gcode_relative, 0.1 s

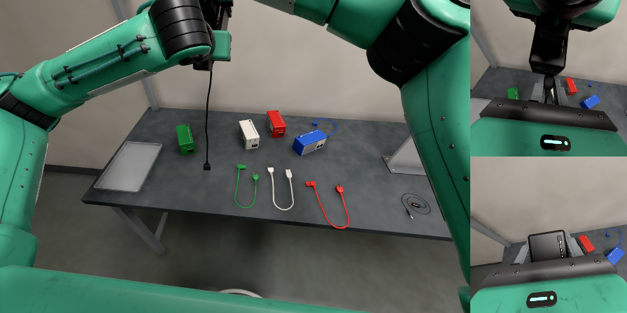R 758 128 496, 82 -1 -57, -1 -100 0, 60. L 634 119 434, 89 -1 -46, -1 -100 0, 21. Camera 135 10 611, 67 7 -74, 11 -99 0

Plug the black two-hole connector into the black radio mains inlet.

T1 G91 G1 X0.0 Y0.0 Z0.0 A0.0 B0.0 C0.0 S49.8
T2 G91 G1 X3.2 Y0.4 Z1.1 A0.0 B0.0 C0.0 S0.0
